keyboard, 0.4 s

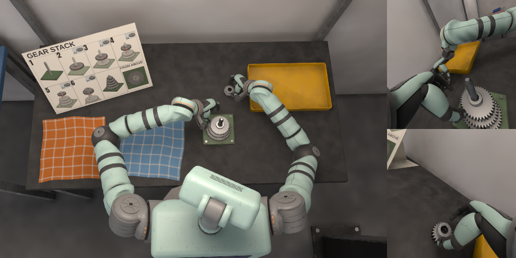R 184 1356 556, -34 94 -7, -20 0 98, 30, tips 13 10 105, 13 68 105, 6 36 62. L 100 1281 413, 28 94 -21, -61 0 -80, 30, tips 13 -10 104, 13 -69 105, 6 -36 62. Base. Camera 1399, 2 96 27, 100 -2 0

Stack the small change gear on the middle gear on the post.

R> x1 L> a62 f15 w37 q13 x1
